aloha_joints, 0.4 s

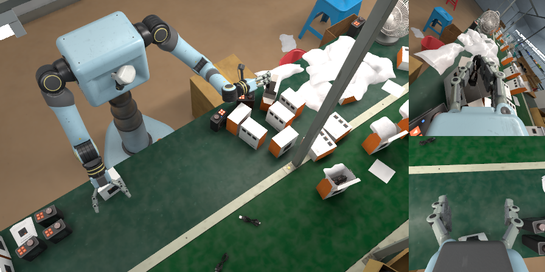R joints 34 5 123 1 -109 1, 567 -277 198, 67 -8 -74, -4 -100 7, 104. L joints 16 32 110 -49 -106 -74, 413 607 186, -2 98 -19, 76 14 64, 16. Torso joints 339. Camera 1110 -211 1489, -40 27 -88, 56 83 -1
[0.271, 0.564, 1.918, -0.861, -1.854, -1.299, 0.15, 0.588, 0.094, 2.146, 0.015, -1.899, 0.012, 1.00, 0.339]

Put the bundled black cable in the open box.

[0.288, 0.498, 1.774, -0.923, -1.745, -1.199, 0.01, 0.588, 0.094, 2.146, 0.015, -1.899, 0.013, 1.00, 0.339]
